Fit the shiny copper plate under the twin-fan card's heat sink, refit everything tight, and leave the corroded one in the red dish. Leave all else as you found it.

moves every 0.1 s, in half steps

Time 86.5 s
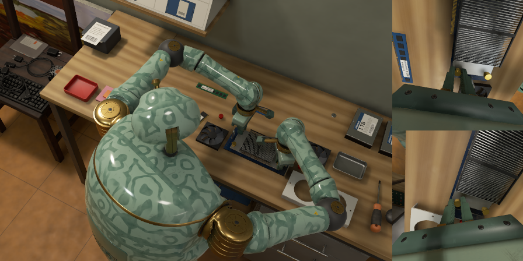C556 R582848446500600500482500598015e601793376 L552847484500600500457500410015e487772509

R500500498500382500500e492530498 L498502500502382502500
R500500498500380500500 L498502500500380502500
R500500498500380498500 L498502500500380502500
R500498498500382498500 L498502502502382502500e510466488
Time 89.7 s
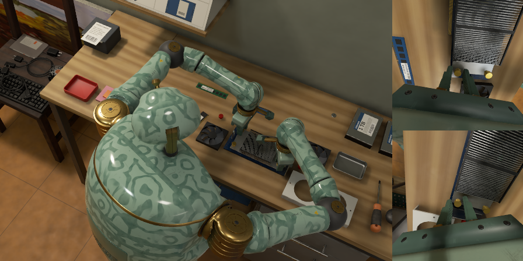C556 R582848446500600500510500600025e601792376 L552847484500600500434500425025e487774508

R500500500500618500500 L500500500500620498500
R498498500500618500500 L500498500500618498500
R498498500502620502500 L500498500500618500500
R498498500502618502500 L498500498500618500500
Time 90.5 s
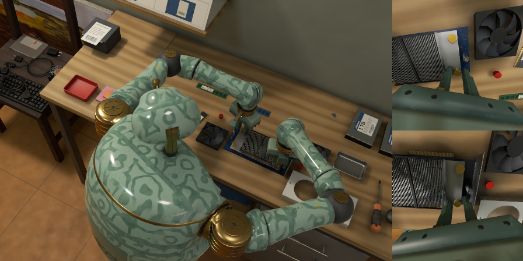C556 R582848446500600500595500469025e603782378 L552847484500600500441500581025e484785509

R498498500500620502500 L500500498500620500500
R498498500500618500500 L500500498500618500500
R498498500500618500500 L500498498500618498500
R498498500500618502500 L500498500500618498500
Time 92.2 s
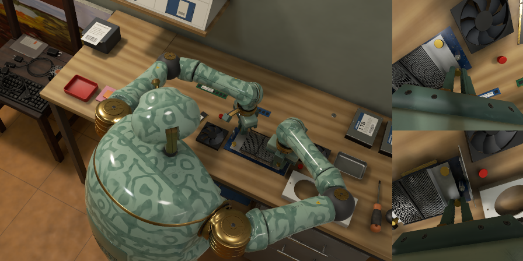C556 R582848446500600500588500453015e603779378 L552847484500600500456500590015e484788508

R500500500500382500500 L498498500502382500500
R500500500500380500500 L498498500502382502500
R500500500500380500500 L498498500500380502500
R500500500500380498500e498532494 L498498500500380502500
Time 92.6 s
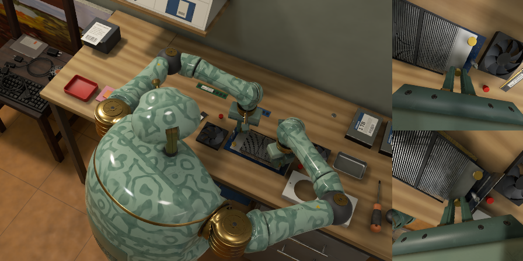C556 R582848446500600500592500540015e603784377 L552847484500600500402500522015e485783509

R500500500500382498500 L498500500500382502500e508466500
R500500500500380500500 L498500500502380502500
R500500500500382500500 L498500500502380502500
R500500500500380500500 L498500500500380502500
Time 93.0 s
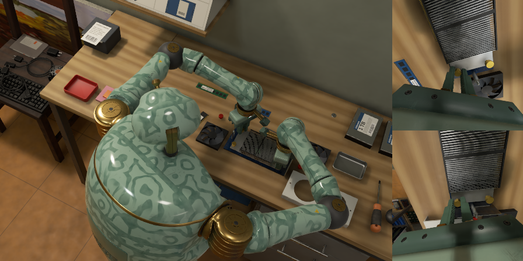C556 R582848446500600500526500597015e602790377 L552847484500600500423500437015e486776509

R500500500500382498500 L498500500500382502500
R500500498502382498500 L498500500500382502500
R500500498500380500500 L498500500502380502500
R500500498500380500500 L498500500502382502500
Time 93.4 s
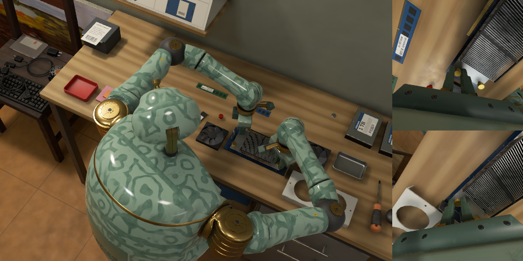C556 R582848446500600500441500581015e601795376 L552847484500600500500500400015e488770508

R500500498500380498500 L498500500500380502500
R500500498500380498500 L498500502500380502500
R500500498500382500500 L498500502502382502500
R500500498500382500500 L498500502502382502500e513462484
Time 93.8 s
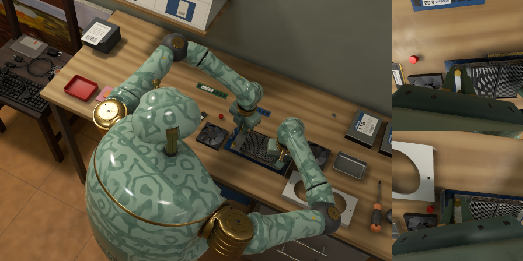C556 R582848447500600500400500504015e599800376 L552847484500600499578500438015e489763506

R500500498500380498500 L498500502502380502500
R500500498500390498500e486528502 L496500502502388502500
R500500498498430498500 L496500502502428500500
R500500498498474500500
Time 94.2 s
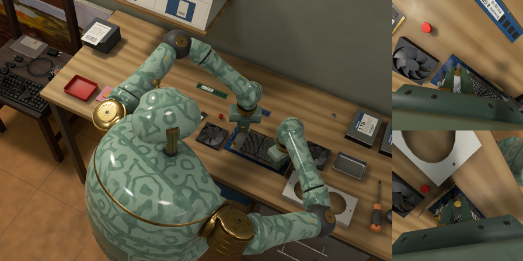C556 R582848446500600500418500443015e597805376 L552847484501600499600499498015e492757503

R500500498500496500500 L496500502502498502500
hold
hold
R498498500500500500500 L498498500500500500500
hold
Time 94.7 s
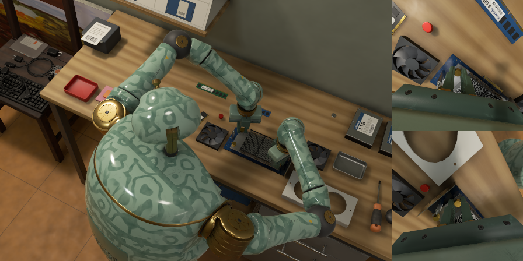C556 R582848446500600501418500442015e597805376 L552847484501600499600499499015e492756503

hold
hold
L498498500500500500500
hold
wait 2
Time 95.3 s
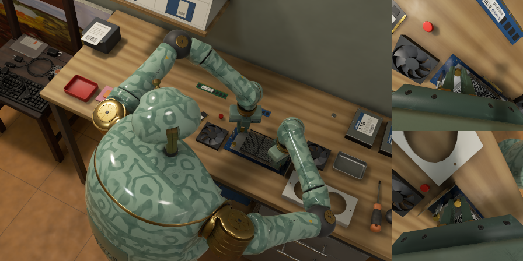C556 R582848446500600501418500442015e597805376 L552847484500600499600500500015e492756503

R498498500500508500510 L498498500500512500510
R500498498500552500500 L498500500502554500500
R500500498500596500500 L498500500500598500500
R500500498500614500500 L498500500498616500500
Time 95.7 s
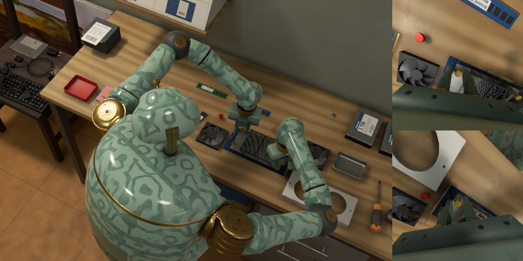C556 R582848446500600501403500476025e598802376 L552847484500600500593500463025e491760504

R500500500500620502500 L500500500500620500500
R500498500500620502500 L500500500500618498500
R500498498500618500500 L500498498498618498500e492528510
R498498500500618500500 L498498498500618500500
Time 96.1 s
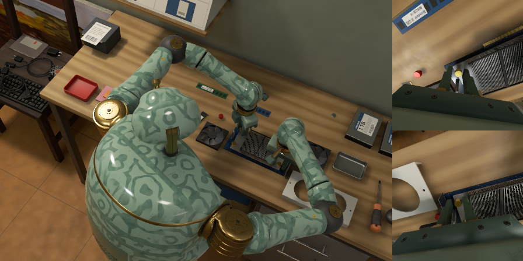C556 R582848446500600500421500561025e600797376 L552847484500600500529500404025e488767507

R498498500500620502500e504482502 L500498498500620500500
R498498500500618502500 L500500500498618498500
R498500498500618500500 L500500500498620498500
R500498500500620500500 L500500498500620498500
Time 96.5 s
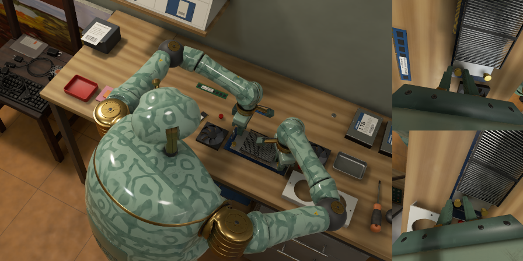C556 R582848446500600500498500600025e601792376 L552847484500600499443500418025e486774509

R500498500500620500500 L500498498500618498500
R500498498500618500500 L498498498500618500500
R498498500500618502500 L498498500500618500500
R498498500500620502500 L500500500500620498500
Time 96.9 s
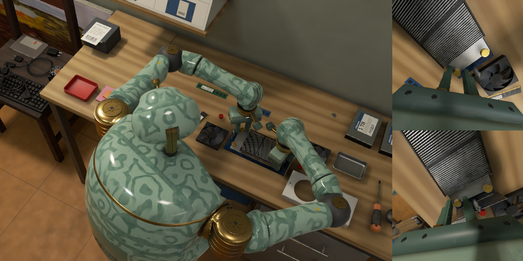C556 R582848446500600500577500564025e602787377 L551847484499600500400499493025e485780509

R498500500500620500500 L500500500500620498500e496522500
R498500498500618500500 L500498498500618498500
R500498498500620500500 L500498498500620498500
R500498498500620502500 L500500498500620498500
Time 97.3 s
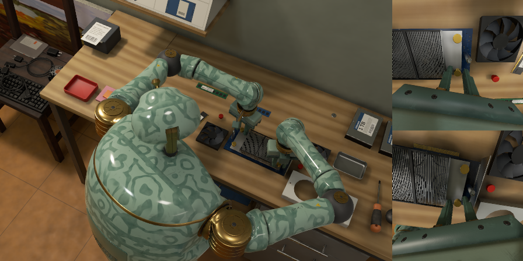C556 R582848446500600500598500480025e603781378 L552847484500600500432500573025e484785509

R498498500500620502500 L500498500500620498500
R498498500500618500500e500484504 L500498500500618500500
R500498500500618500500 L498500498500618500500
R500500500500618500500 L500500498500618498500
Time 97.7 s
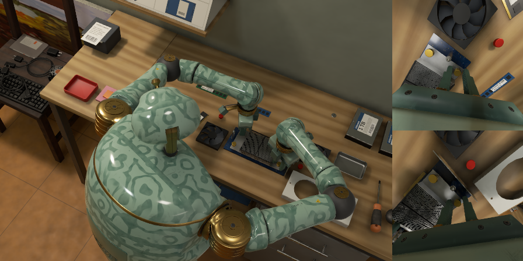C556 R582848446500600500545500411025e603777379 L552847484500600500515500599025e484791508

R498500500500612500500 L500498500500612498500
R498498498502570500500 L500498500500570500500
R500498498502524500500 L500498498500526500500
R500498498500504500500 L498500498
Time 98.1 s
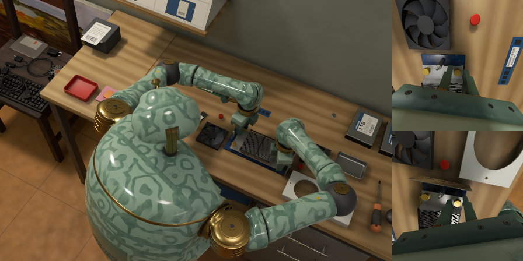C556 R582848446500600500493500400025e603774379 L552847484500600500564500577025e484794507

hold
hold
R500500500500450500486 L500498500500450500486
R500500500500400500500 L500498500500400500500
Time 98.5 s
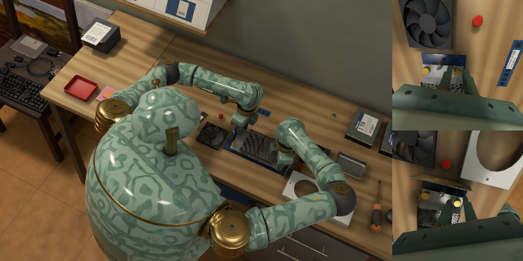C556 R582848446500600500508500400023e603774379 L552847484500600500552500585020e483793507

R500500498500382500500 L498500500500382502500
R500498500500380500500 L498500500500380502500
R500498500500380498500 L498500500500380502500
R500498500500380498500 L498500500500380500500
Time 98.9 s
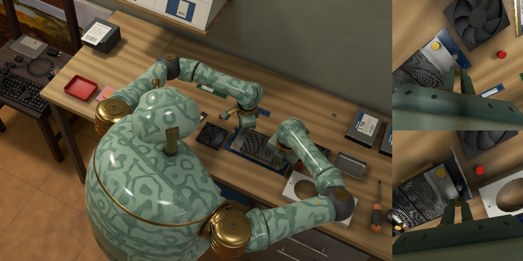C556 R582848446500600500583500444015e603780378 L552847484500600500466500594015e484788508

R500498500500382500500 L498500498502382502500
R500498500500380500500 L498500498500380502500
R500498500500380500500 L498500498500380502500
R500498500500382498500 L498500498500382502500e508468500
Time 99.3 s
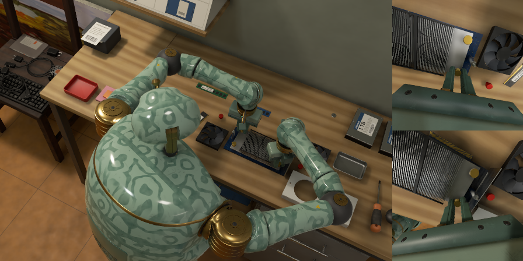C556 R582848446500600500596500529015e603785377 L552847484500600500405500532015e485783509

R498498500500380498500 L498500500500382502500
R498498500500382500500 L498500500500382502500
R498498500500382500500 L498500500502382502500
R498498500500382500500 L498500500502380502500
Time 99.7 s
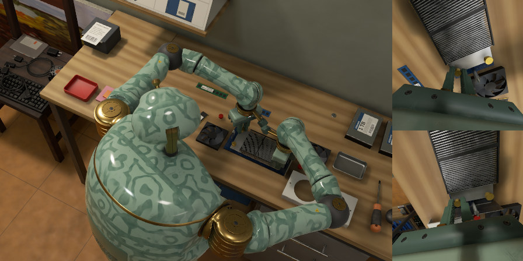C556 R582848446500600500537500593015e602790377 L552847484500600500415500447015e486776509

R498498500500380500500 L498500500500380502500
R500498498500380500500 L498500500500380502500
R500498498502380500500 L498500500500380502500
R500498498500382498500 L498502500502382502500
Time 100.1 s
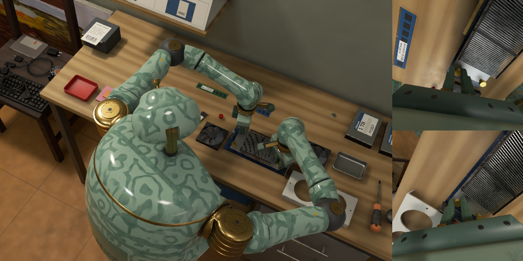C556 R582848446500600500450500587015e601795376 L552846484500600500490500401015e487770508

R500498498500380498500 L498502500502382502500e510464490
R500498498500380500500 L498502502502380500500
R500498498500382500500 L498502500500380500500
R500500500500382500500e488528500 L498502500500382502500
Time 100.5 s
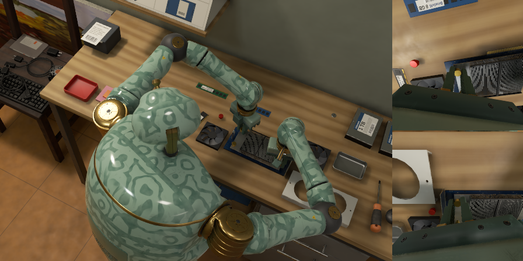C556 R582848446500600500401500515015e599800376 L552846484501600500572499430015e489763506

R500500498500382498500 L498502502502382502500
R500498498500390498500 L496500502502392502500
R500492498500432498500 L496494502500432500500
R500488498498476500500 L496488502
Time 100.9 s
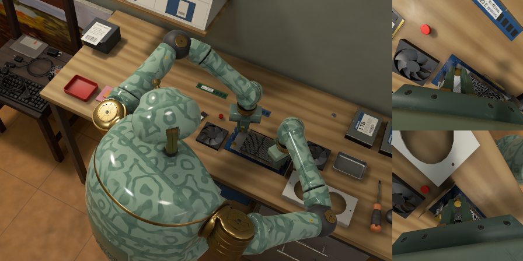C556 R582847446500600501417500444015e597804376 L552846484501600499600499496015e491757503

R500488498 L496488502502496502500
hold
hold
hold
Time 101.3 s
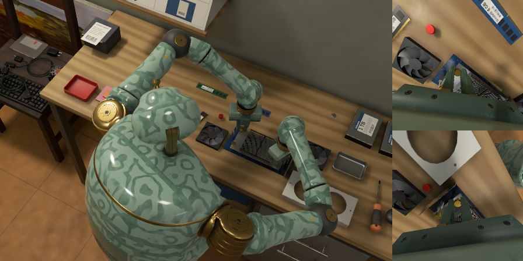C556 R582846446500600500418500443015e598803377 L551845485500600500600500499015e491756503

R494484496500546500500 L504482504500548498500
R490470488502592500500 L508468510500594498500
R483476473500608500500 L511476524498608500500
R475490461500612502500e517470473 L517492539498610500500
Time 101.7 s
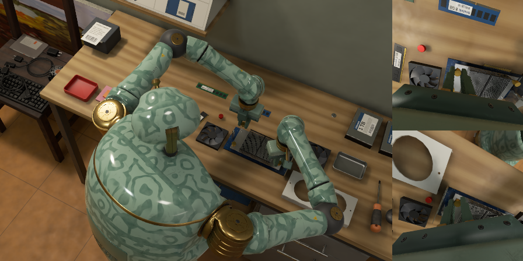C556 R580842443500600500400500494015e601796374 L553840487500600500584500446015e489759506

R473498457500614502500e513476470 L522500547500614500500
R471502459500612502500 L522502545500614498500
R475510463500614502500 L517510537500614498500e504538502
R481520471498614502500 L511520528500614498500
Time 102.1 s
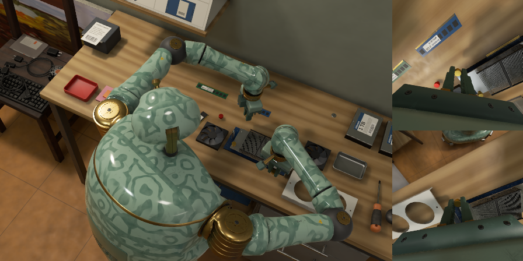C556 R575843435500600501431499572015e604791368 L557842497500600499514499401015e488769507

R489534484498612502500 L510532514500612498500
R494542494500608500500 L504542506500608498500
R498542498500582500500 L500542500500582498500
R500534498500552500500 L500534498500552498500
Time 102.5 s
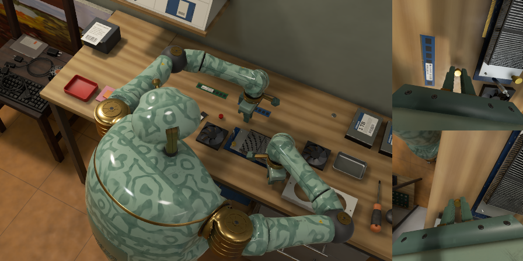C556 R573851433500600500498500600015e604792367 L558850499500600500443499418015e488779507

R500520500500524500500 L500520498500526498500
hold
R498504500500500500500
hold
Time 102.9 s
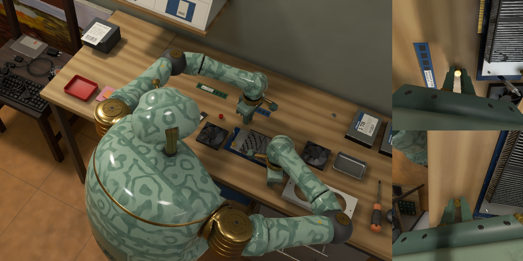C556 R573853433500600500510500600015e604792367 L558852499500600500434500425015e488781507

R500500500500500500500 L500500500500500500500
hold
hold
hold
R500500500500500500500 L500500500500500500500
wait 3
R500500500500500500510 L500500500500500500510
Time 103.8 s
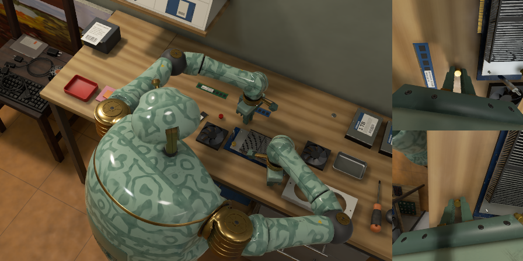C556 R573853433500600500510500599017e604792367 L558852499500600500433500426015e488781507

hold
hold
hold
hold
R498482498500518500500 L498482498500518500500
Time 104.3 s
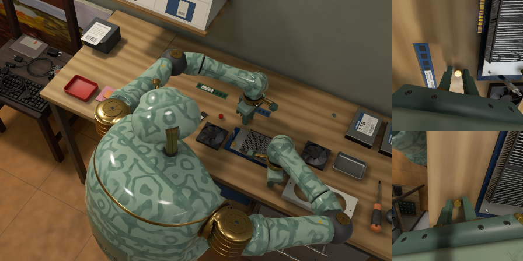C556 R573853433500600500512500599025e604792367 L558852499500600500432500427025e488781507

R498460498500546500500 L498458498502548500500
R498440500500570500500 L498438498502574500500
R498432500500580500500 L496432498500586500500
R506436510500590500500 L492436488498596500500
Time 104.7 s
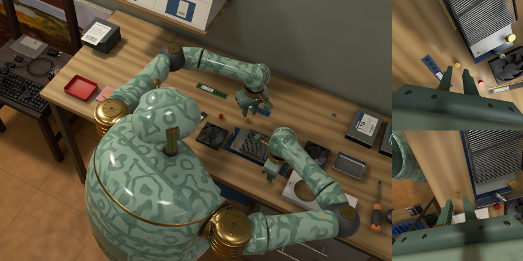C556 R573840433500600500560500580025e605782368 L558839499500600500403500475025e487778508

R515444527500600502500 L485446469500604500500
R528462547500606502500 L474466449500608500500
R538482565500608500500 L464484433500608500500
R543496576500606500500 L459496423500608500500
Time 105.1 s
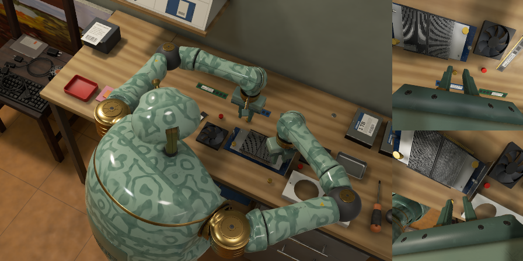C556 R580834445500600500599500512025e604772375 L552832487500600500416500554025e484778510

R545498578500606500500 L459500419500608500500
R544506572502604500500 L461506425498608502500
R538516563502604500500 L464516433498608502500
R526530545500598500500 L476530451498600500500
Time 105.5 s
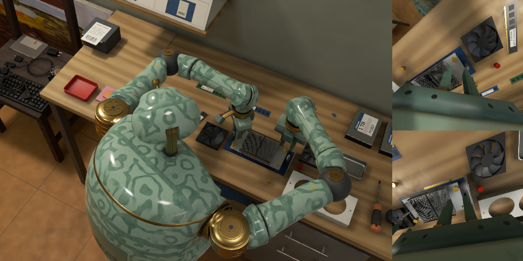C556 R589836460499600499578500437025e599769388 L545835471500600500482500598025e484784509

R515544525500586498500 L487544474498588500500
R506540508502558498500 L494538488500560500500
L498518494500526500500
R500502500502504500500
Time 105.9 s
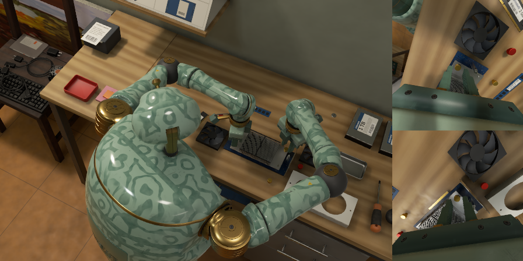C556 R590842462500600500552500415025e598770391 L544841469500600500518500598025e484793508

L498498500
R498500500
hold
R498502498 L500502498
